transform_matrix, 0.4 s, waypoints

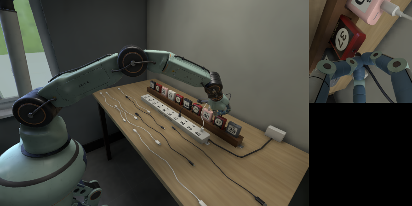R 737 -291 140, 61 -1 -79, 79 1 61, 0, tips 0 -3 144, 10 3 145, -10 3 145. Base. Camera 29 -621 556, 53 70 -48, 81 -59 3
matrix: -0.001 0.790 0.613 0.737 1.000 0.007 -0.006 -0.291 -0.009 0.613 -0.790 0.140; gripper: 0.000; thumb: 0.000 -0.003 0.144; index: 0.010 0.003 0.145; middle: -0.010 0.003 0.145
base: 0.000 0.000 0.000

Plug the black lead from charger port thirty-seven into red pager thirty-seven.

matrix: -0.001 0.790 0.613 0.737 1.000 0.007 -0.007 -0.291 -0.009 0.613 -0.790 0.138; thumb: 0.000 0.004 0.139; index: -0.008 -0.003 0.134; middle: 0.009 -0.004 0.133
